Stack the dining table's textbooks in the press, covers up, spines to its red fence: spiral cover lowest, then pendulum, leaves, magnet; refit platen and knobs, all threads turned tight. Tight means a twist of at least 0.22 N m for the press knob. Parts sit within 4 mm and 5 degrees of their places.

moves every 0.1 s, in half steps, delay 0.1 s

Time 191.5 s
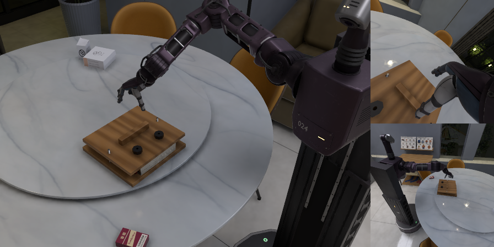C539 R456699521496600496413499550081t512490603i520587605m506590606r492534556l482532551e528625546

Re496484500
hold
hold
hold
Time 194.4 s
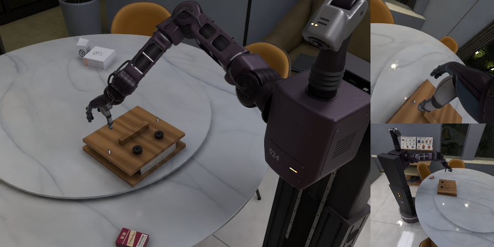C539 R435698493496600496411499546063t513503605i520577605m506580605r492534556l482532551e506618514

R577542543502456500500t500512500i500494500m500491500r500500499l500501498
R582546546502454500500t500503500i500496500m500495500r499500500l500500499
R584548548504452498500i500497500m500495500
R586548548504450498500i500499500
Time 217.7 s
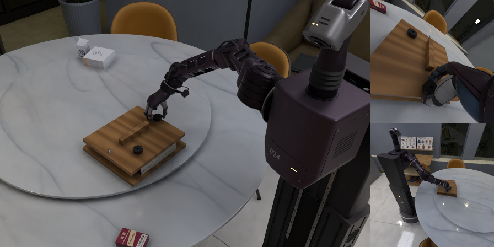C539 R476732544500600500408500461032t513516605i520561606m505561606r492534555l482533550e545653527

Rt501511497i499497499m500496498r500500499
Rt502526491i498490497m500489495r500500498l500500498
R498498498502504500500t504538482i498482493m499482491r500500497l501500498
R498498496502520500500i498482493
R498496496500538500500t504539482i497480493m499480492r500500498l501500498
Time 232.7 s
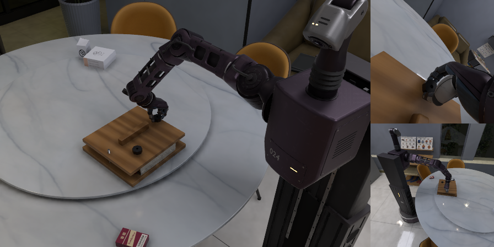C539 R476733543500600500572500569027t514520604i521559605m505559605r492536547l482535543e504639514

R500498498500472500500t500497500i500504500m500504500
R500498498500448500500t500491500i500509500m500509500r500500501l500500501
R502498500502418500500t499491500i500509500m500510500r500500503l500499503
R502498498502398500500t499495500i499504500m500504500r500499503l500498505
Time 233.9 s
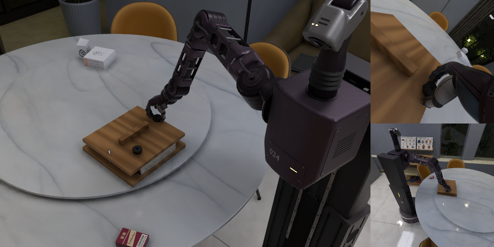C539 R475732543500600500411500546045t513511605i520568605m505568605r492534555l482533549e525628525

R502498500500424500500
R502500502500424500500e627614515
R504504502500422500500
R504502498498426500500
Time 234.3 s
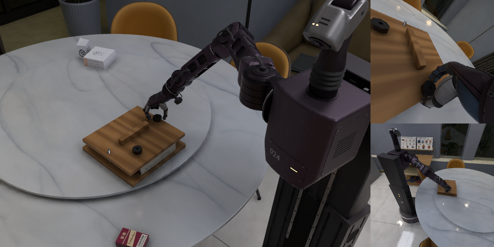C539 R476732544500600501400500499045t513511605i520568605m505568605r492534555l482532550e543641529

R502500494500438500500
R498498494500456500500
R500498496500480500500
R500498498
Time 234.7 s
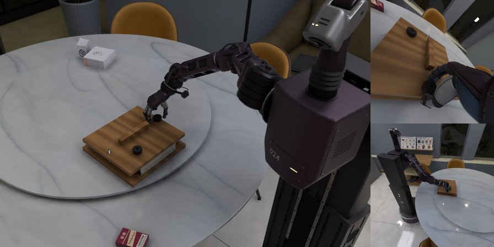C539 R476733544500600500408500461045t513511605i520568605m505568605r492534555l482532550e547656527

R502498498500500500500
hold
Rt500505500i500495500m500495500
Rt500512500i500488500m500488500
Rt500512500i500488500m500488500
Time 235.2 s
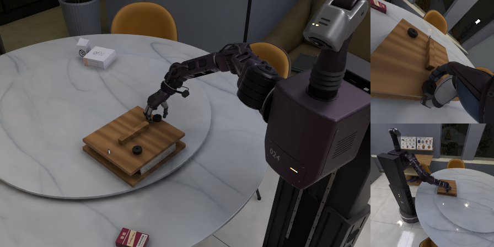C539 R476733544500600500408500460040t513513605i520565605m505565605r492534555l482532550e547657526

Rt500504500i500498500m500498500
Rt501517495i499493498m500494497r500500499l500501499
R500500498t503531488i498486495m500487494r500500497l500500498
R500500498500504500500t504537482i498481493m500482492
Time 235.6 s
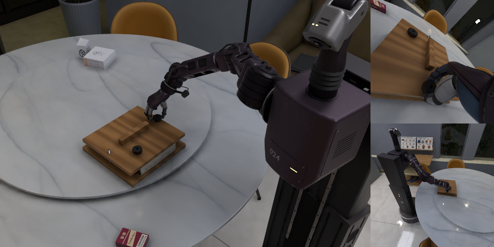C539 R476733544500600500408500460029t513519605i520560606m505560605r492534555l482533549e547656526

R498498496500518500500t504535483l501500498
R498498496500534500500t505537482i497478493m499481492r500500498l501501498
R498498496500554500500r500500498
R498496496502568500500r500500498l500500498
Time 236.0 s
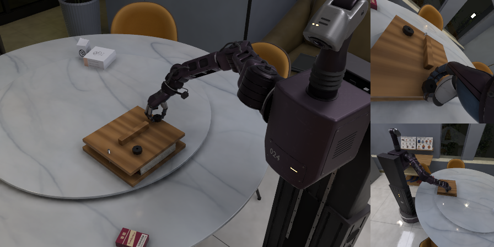C539 R476733544500600500404500472026t512520604i521559605m505559604r492534552l483533547e548654527

R496496496500572500500
R496496496498574502500t506538482r500500498l500500498
R496496496500576502500e384418478
R496496496502578500500t506537483i497481493m501484494r500501498l500501499e400448473
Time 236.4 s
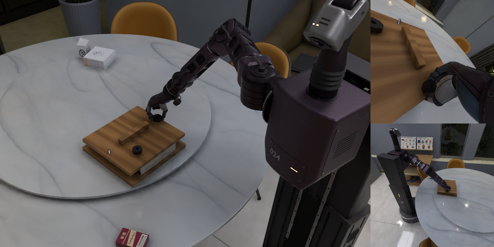C539 R476733544500600499402500521026t512520604i521558605m504557604r492534550l482533545e537635528

R496496498502590500500t507536484i497482494m501485494l500501499
R496498500502606500500t507534485i497483494m500486494
R498498500502614500500t507533486m499486494r499501499l500501499
R498498500500614500500t506532487i497484495m499487495
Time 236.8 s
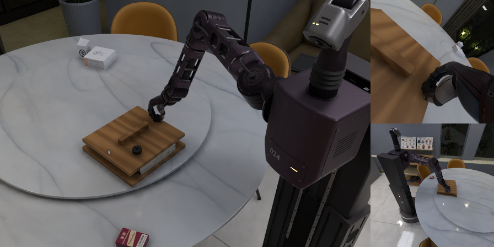C539 R476733544499600500435500576026t512519604i521558605m505558605r492535548l482534543e519628523

R498498500500614500500
R498498500500616500500t505533487
R496498500500614500500t505534486i498482495m500486495
R496498498500610500500
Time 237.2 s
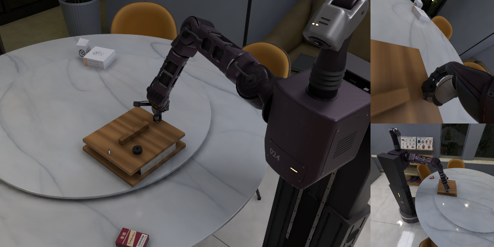C539 R477733544500600501511499599026t513519604i520559605m504558605r491536547l482535543e510632519

R496498496498590502500
R494498494498564502500
R496498494500534502500t505532487i497481493
R496498496t505531487
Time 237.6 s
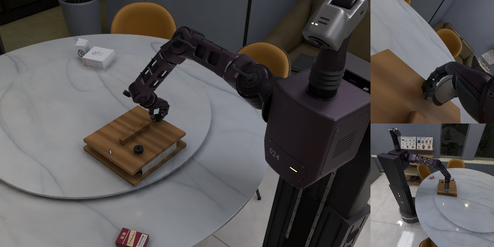C539 R477733544501600500568499573026t513521604i521559606m504558605r491536547l482535543e504639515

R496498496t504530488i497482494m501486494
hold
Rt505533486i497480494m500485494
hold
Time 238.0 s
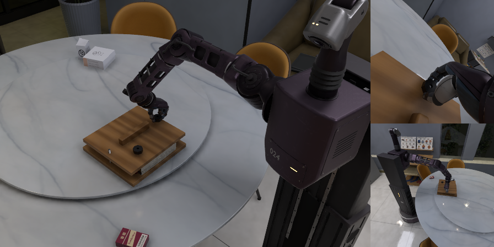C539 R476733543500600500572499570026t513520604i520559605m505558605r491536547l482535543e504639514

hold
Rt502520494i499488497m500491497
R498498500500496500500t500502500i500499500m501499500
R498498498500480500500t500498500i500502500m501502500
R498498498500460502500t500497500i500504500m501504500
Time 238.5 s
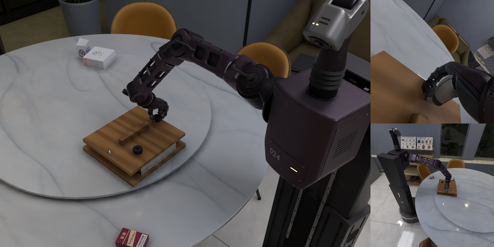C539 R476733544501600501568499573030t513518605i520561606m505560606r491536547l482535543e504639515

R498500500500430502500t500491500i500508500m500509500r500500501l500500501
R500498500500404500500t500491500i500509500m501510500l500499503
R500498498500390500500t500494500i500504500m500505500r500499505
R502498498500386500500t500499500m500500499r500499503l501498504e538468521
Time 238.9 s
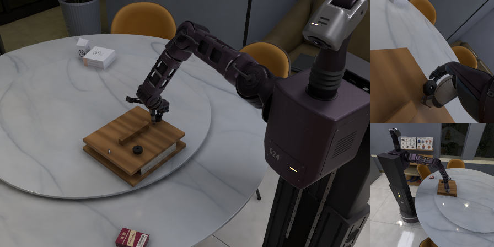C539 R476733544500600501523499597046t513511605i520569606m505569606r491535548l482534544e508634517

R502498498500386500500i500498500m500498500l500500503
R500498496500386500500r500500502
R502498498500390500500l500500501
R502498498498396500500l500500501
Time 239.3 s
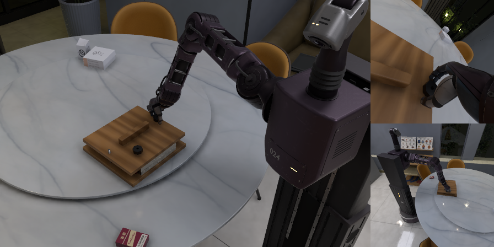C539 R475733544500600501437499577045t513511605i520568606m505568605r491535552l481534548e517627522

R502498498498408500500r500500502
R502496498500418500500l501500501
R502496500500424500500
R502498502500424500500r500500501e632600525
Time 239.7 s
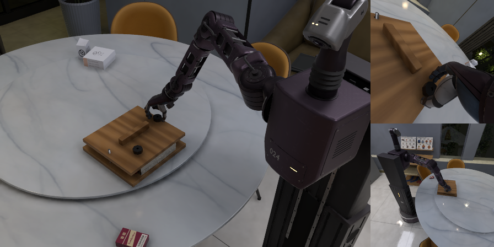C539 R475732543500600500403500526045t513511605i520568606m505568605r491535554l482534549e533632528

R506504502500424500500
R504502498500424500500r500499501l500499501
R502500496500432500500
R498500494498446500500e493560482
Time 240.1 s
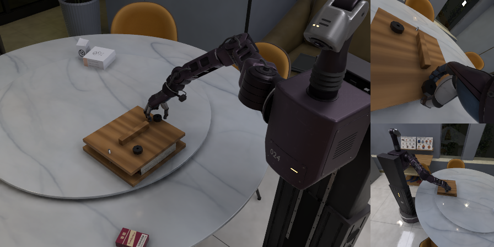C539 R476733544500600501402501479045t513511605i520568606m505568605r491534555l482533550e548650528

R498498496498468502500
hold
R502498498500498500500
hold
